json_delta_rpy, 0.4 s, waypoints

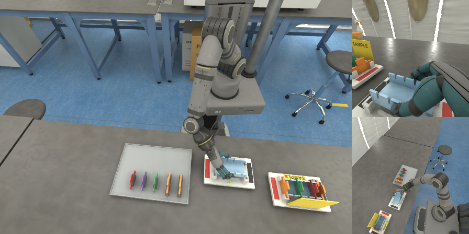R 480 -56 913, 11 71 -70, 99 -9 6, 53, tips 16 3 104, 18 69 105, 4 68 105. Camera 723 -250 1576, -59 -1 -81, 2 100 -2

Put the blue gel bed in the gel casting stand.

{"arm": {"position": {"x": 0.0, "y": 0.0, "z": -14.0}, "rotation": {"roll": 0.0, "pitch": 0.2, "yaw": 0.1}, "grip": 0.49, "thumb": {"thumb_x": -0.7, "thumb_y": 12.5, "thumb_z": -0.2}, "index": {"index_x": -0.3, "index_y": -8.4, "index_z": -0.7}, "middle": {"middle_x": 0.2, "middle_y": -7.9, "middle_z": -1.6}}}
